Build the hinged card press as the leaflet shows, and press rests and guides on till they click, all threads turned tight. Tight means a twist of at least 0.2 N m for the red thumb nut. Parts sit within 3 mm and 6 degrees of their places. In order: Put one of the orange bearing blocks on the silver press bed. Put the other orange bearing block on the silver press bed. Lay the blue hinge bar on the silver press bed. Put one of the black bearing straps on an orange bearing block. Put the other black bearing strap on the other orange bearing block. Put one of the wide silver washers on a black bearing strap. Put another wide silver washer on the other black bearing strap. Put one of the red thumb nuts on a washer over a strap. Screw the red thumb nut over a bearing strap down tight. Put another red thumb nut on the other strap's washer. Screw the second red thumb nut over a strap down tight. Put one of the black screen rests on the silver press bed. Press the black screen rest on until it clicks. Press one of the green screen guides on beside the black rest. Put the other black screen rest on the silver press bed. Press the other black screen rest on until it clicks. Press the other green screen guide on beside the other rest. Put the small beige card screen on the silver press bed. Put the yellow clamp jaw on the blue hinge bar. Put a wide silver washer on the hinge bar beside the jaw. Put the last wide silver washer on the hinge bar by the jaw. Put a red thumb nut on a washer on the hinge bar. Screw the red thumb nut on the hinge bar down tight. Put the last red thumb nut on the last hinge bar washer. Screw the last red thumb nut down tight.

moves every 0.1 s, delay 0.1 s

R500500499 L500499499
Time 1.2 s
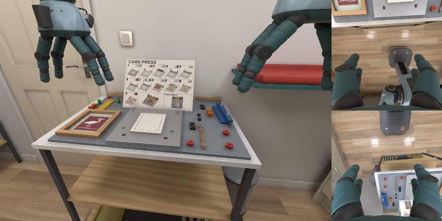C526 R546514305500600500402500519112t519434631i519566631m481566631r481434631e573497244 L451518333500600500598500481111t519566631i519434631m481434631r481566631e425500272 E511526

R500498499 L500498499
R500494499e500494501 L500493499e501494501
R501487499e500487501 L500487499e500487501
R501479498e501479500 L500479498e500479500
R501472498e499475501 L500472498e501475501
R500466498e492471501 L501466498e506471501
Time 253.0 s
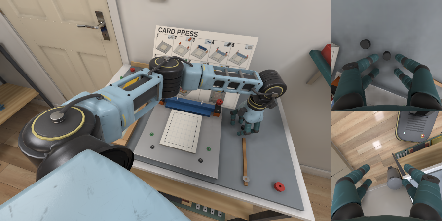C550 R608595221500600500423500564070t519457631i519543631m481543631r481457631e595551146 L576627335500600500523500403033t519525631i519475631m481475631r481525631e499564335 E547550

L499501500500500500500
hold
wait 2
Lt500494500i500506500m500505500r500495500
Lt500488500i500512500m500511500r500489500
Lm500512500r500489500
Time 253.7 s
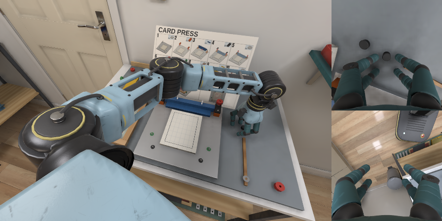C550 R608595221500600500423500564070t519457631i519543631m481543631r481457631e595551146 L576627335500600500523500403030t519523631i519477631m481477631r481522631e500564335 E547550

Lt500497499i500502499m500502499r500498499
Lt500493498i500508498m500508498r500492498
Lt500489496i500513495m500512495r500487495
L498500501t500488496i500515495m500514495r500486495
L498495501
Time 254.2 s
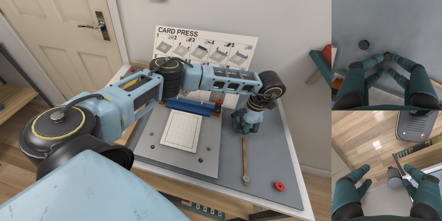C550 R608595221500600500423500564070t519457631i519543631m481543631r481457631e595551146 L576627335501600500523499403013t519516631i519487630m481491628r481508628e499564335 E547550

L497489500500499501500
L493480495500492500500
L487476488500482500500t500491497i500514494
L477477479500469500500
L470481473500458500500
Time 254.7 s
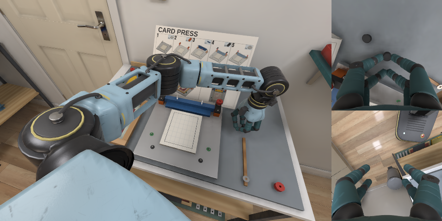C550 R608595221500600500423500564070t519457631i519543631m481543631r481457631e595551146 L574622333500600500533500406012t519515630i519486631m481493627r481506627e498563336 E547550

L465486469500451500500
L462490467500448501500
L461493466500446501500
L461495465499446501500
L462496465499445500500
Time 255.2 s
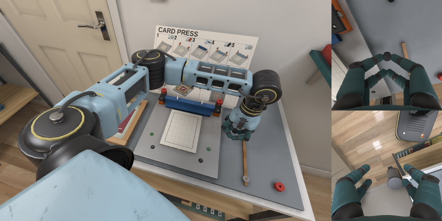C550 R608595221500600500423500564070t519457631i519543631m481543631r481457631e595551146 L561617321500600501584500446012t519515630i519486631m481493627r481506627e488562341 E547550

L461496465499445500500
L461496466499445501500
L461496465499446501500
L462497466499446501500
L463498466500448501500
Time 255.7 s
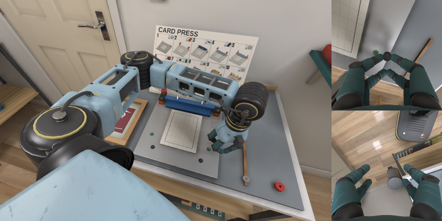C550 R608595221500600500423500564070t519457631i519543631m481543631r481457631e595551146 L546615307501600501599499517012t519515630i519486631m481493627r481506627e479564343 E547550

L467501470500453501500e492503501
L472504475500461501500e493504501
L481508483499474500500
L489510490499485500500
L494510496
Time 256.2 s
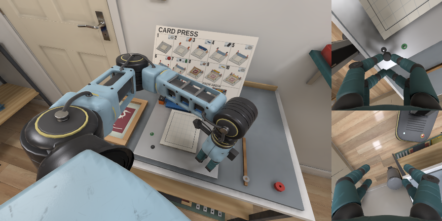C550 R608595221500600500423500564070t519457631i519543631m481543631r481457631e595551146 L535616297500600501575499566012t519515630i519486631m481493627r481506627e476566344 E547550

L497508498
L498506499
L499504500
L499502500500500500500
hold
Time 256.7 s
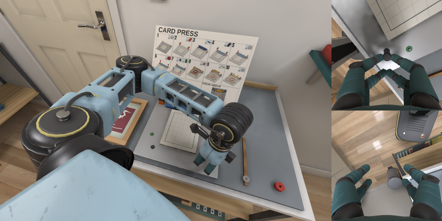C550 R608595221500600500423500564070t519457631i519543631m481543631r481457631e595551146 L535619296500600500573500568012t519515630i519486631m481493627r481506627e475568344 E547550

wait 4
L498501501499500501500
L497503501498500502500
L497505502498500503500
L497506501
L498506501
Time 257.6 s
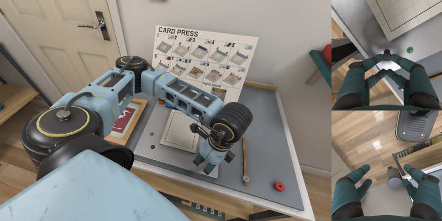C550 R608595221500600500423500564070t519457631i519543631m481543631r481457631e595551146 L534620297498600499573502568012t519515630i519486631m481493627r481506627e474568344 E547550

L499506500
L499506500499500500500
L499507500
Lt500492498i500515493
L499503500500500500500
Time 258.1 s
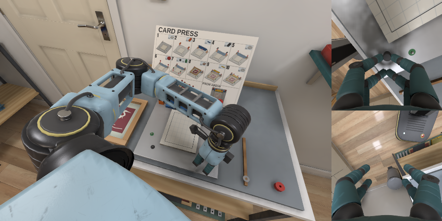C550 R608595221500600500423500564070t519457631i519543631m481543631r481457631e595551146 L534623297497600498573504568012t519515630i519486631m481493627r481506627e474569343 E547550

hold
hold
L499500500t500493498i500511496m500504499r500496499
L499498500t500498500i500504499m500501500r500499500
L499495500t500501500i500499500m500499500r500501500
L499492500t500503500i500497500m500497500r500503500
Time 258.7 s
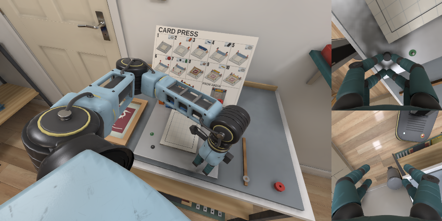C550 R608595221500600500423500564070t519457631i519543631m481543631r481457631e595551146 L534623297497600498573504568014t519516631i519486631m481493628r481507628e474569343 E547550

L499490500501500498500t500504500i500496500m500495500r500505500
L498490500503500497500m500496500r500504500
Lt500502500i500497500m500494501r500506501
L499496500502500498500m500493502r500507502
Li500498500m500493502r500507502
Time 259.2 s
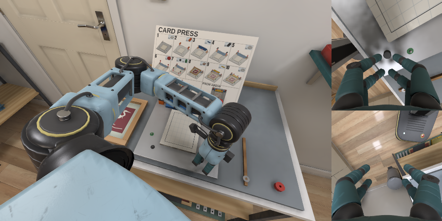C550 R608595221500600500423500564070t519457631i519543631m481543631r481457631e595551146 L534620297499600500573501568022t519520631i519482631m481488628r481512628e474568344 E547550

L499499500500500499500r500506502
Lm500496501
Lr500503501
Lt500494500i500504500m500503501r500497501
Lm500503501
